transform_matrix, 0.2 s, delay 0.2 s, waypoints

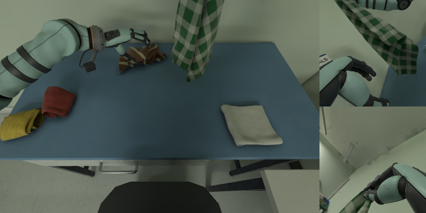R 518 -95 1351, 0 91 -42, 0 42 91, 0, tips 14 36 104, 18 42 105, 4 32 102. L 557 63 987, 22 -53 -82, -31 76 -57, 50, tips 13 -8 104, 18 -71 105, 3 -71 105. Base. Head 0 48. Camera 167 0 1298, 52 0 -86, 0 -100 0
right matrix: -1.000 0.005 0.000 0.518 0.002 0.422 0.907 -0.095 0.004 0.907 -0.422 1.351; gripper: 0.000; thumb: 0.014 0.036 0.104; index: 0.018 0.042 0.105; middle: 0.004 0.032 0.102
left matrix: -0.925 -0.313 0.217 0.557 -0.381 0.759 -0.528 0.063 0.001 -0.571 -0.821 0.987; gripper: 0.050; thumb: 0.013 -0.008 0.104; index: 0.018 -0.071 0.105; middle: 0.003 -0.071 0.105
base: 0.000 0.000 0.000
head: 0.000 0.839

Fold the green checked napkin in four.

right matrix: -1.000 0.009 0.011 0.518 0.014 0.422 0.907 -0.096 0.004 0.907 -0.422 1.351; thumb: 0.017 0.067 0.087; index: 0.015 0.021 0.094; middle: 0.005 0.028 0.099
left matrix: -0.926 -0.356 0.126 0.555 -0.367 0.769 -0.523 0.058 0.089 -0.531 -0.843 0.991; gripper: 0.038; thumb: 0.013 -0.014 0.104; index: 0.018 -0.066 0.105; middle: 0.004 -0.066 0.105
head: -0.009 0.837
